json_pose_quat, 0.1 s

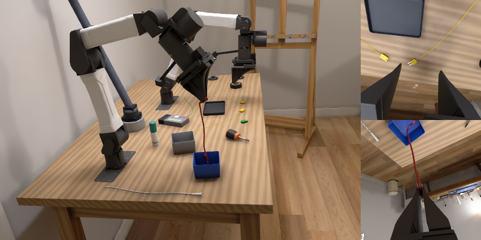R 385 -318 245, 60 -4 -80, 18 98 8, 8. L 398 294 117, -5 -3 -100, -2 100 -3, 75. Camera 584 -1163 550, -28 88 -39, 96 26 -11
{"right": {"position": [0.385, -0.318, 0.245], "rotation": [0.319, 0.098, 0.942, 0.012], "gripper": 0.008}, "left": {"position": [0.398, 0.294, 0.117], "rotation": [0.026, 0.011, -1.000, 0.014], "gripper": 0.075}}

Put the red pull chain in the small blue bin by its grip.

{"right": {"position": [0.381, -0.318, 0.200], "rotation": [0.285, 0.098, 0.953, 0.010], "gripper": 0.000}}
